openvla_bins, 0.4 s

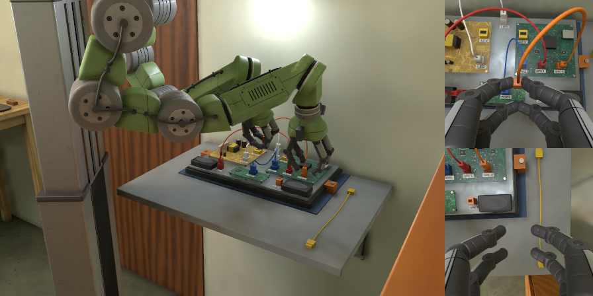R 224 43 1100, 13 83 54, 83 21 -52, 33, tips 18 -25 147, 18 24 146, -18 25 147, -18 -24 147. L 120 -20 1256, 25 69 68, 84 20 -51, 4, tips 19 8 145, 18 -13 145, -18 -4 145, -18 4 144. Base. Camera 618, 0 -93 -38

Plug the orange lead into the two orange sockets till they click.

125 157 62 103 122 144 67 128 128 128 128 128 128 128 128 128 128 128 128 139 161 98 128 128 128 0 128 128 128 128 128 128 128 128 128 128 128 128 128 128 128
